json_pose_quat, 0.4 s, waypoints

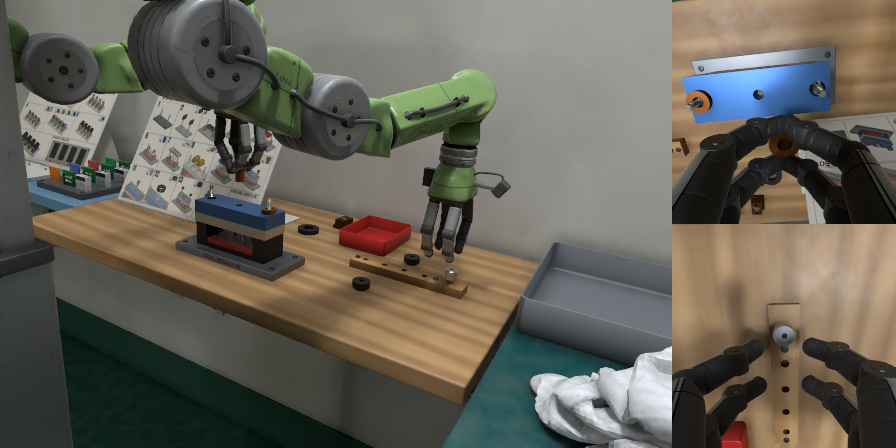R 512 -324 77, 0 1 -100, -100 0 0, 31, tips 18 -24 146, 18 24 147, -18 23 147, -18 -24 146. L 429 67 170, 1 0 -100, 13 99 0, 0, tips 19 4 146, 18 -2 145, -18 -3 146, -18 3 146. Base. Camera -312 -575 388, 82 47 -32, 51 -86 7
{"right": {"position": [0.512, -0.324, 0.077], "rotation": [0.001, -0.708, 0.706, 0.003], "gripper": 0.031, "thumb": [0.018, -0.024, 0.146], "index": [0.018, 0.024, 0.147], "middle": [-0.018, 0.023, 0.147], "ring": [-0.018, -0.024, 0.146]}, "left": {"position": [0.429, 0.067, 0.170], "rotation": [0.005, 0.065, 0.998, 0.000], "gripper": 0.000, "thumb": [0.019, 0.004, 0.146], "index": [0.018, -0.002, 0.145], "middle": [-0.018, -0.003, 0.146], "ring": [-0.018, 0.003, 0.146]}, "base": [0.000, 0.000, 0.000]}

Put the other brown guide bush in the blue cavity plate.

{"right": {"position": [0.513, -0.324, 0.077], "thumb": [0.018, -0.025, 0.147], "index": [0.018, 0.023, 0.147], "middle": [-0.018, 0.024, 0.147], "ring": [-0.018, -0.024, 0.147]}, "left": {"position": [0.406, 0.099, 0.185], "rotation": [0.002, 0.065, 0.998, 0.002], "gripper": 0.001, "thumb": [0.019, -0.006, 0.141], "index": [0.018, 0.011, 0.139], "middle": [-0.018, 0.012, 0.138], "ring": [-0.018, -0.012, 0.138]}}
